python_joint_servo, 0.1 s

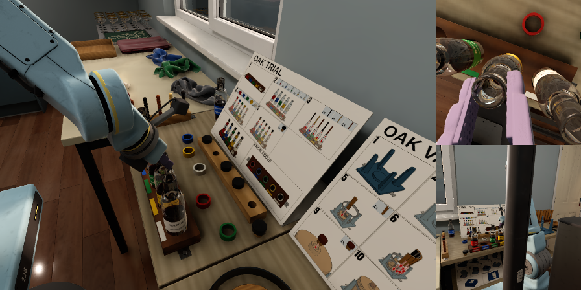R joints -14 17 -38 121 46 47 71, 516 -70 160, 43 26 -87, 51 -86 0, 25. Torso joints 406. Base. Camera 460 -444 477, 33 73 -60, 91 -41 1
arm.servo_j([-0.251, 0.305, -0.671, 2.113, 0.805, 0.826, 1.241])
arm.gripper.move(0.025)
torso.move(0.406)
base.move(0.000, 0.000, 0.000)

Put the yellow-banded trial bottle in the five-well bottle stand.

arm.servo_j([-0.255, 0.301, -0.671, 2.119, 0.810, 0.812, 1.241])
arm.gripper.move(0.000)
